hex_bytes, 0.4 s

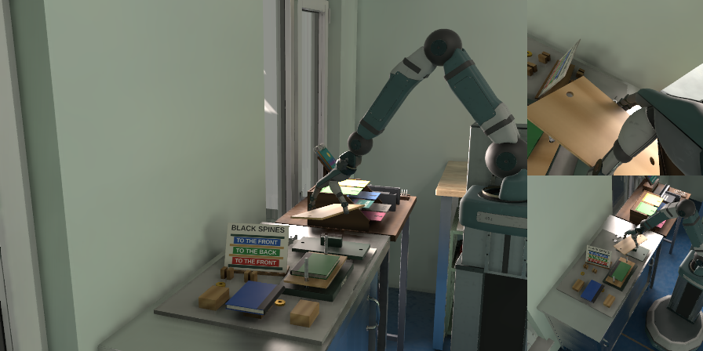R 194 500 1677, 2 98 -18, -74 14 65, 96, tips 15 -19 120, 22 112 121, 4 111 124. Base. Camera 667, 0 22 97, 100 2 0

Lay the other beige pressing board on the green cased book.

BD75A47726EB7574B700080E7FC7F2800800800800800800800800800
